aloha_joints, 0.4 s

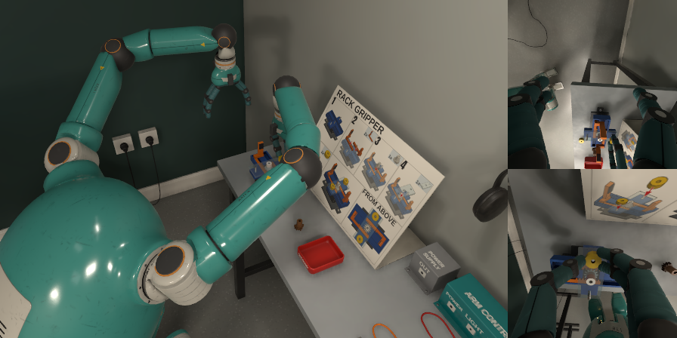R joints 143 43 -94 68 114 -89 155, 605 -41 87, 0 1 -100, -20 -98 0, 15, tips 0 -18 145, 12 14 146, -12 15 146. L joints 153 63 -104 75 -61 93 22, 599 196 152, 0 0 -100, 95 -32 0, 123, tips 0 71 146, 12 -70 146, -12 -70 146. Torso joints 269. Base. Camera -137 -699 946, 51 53 -68, 72 -69 0
[2.662, 1.094, -1.809, 1.311, -1.065, 1.628, 0.375, 0.98, 0.000, 0.071, 0.146, 0.012, -0.070, 0.146, -0.012, -0.070, 0.146, 2.497, 0.742, -1.635, 1.186, 1.985, -1.561, 2.711, 0.12, 0.000, -0.018, 0.145, 0.012, 0.014, 0.146, -0.012, 0.015, 0.146, 0.269, 0.000, 0.000, 0.000]

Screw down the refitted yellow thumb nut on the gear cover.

[2.662, 1.094, -1.809, 1.311, -1.065, 1.628, 0.375, 0.98, 0.000, 0.071, 0.146, 0.012, -0.070, 0.146, -0.012, -0.070, 0.146, 2.481, 0.744, -1.607, 1.194, 1.964, -1.572, 2.534, 0.19, 0.000, -0.022, 0.146, 0.012, 0.019, 0.147, -0.012, 0.019, 0.146, 0.269, 0.000, 0.000, 0.000]
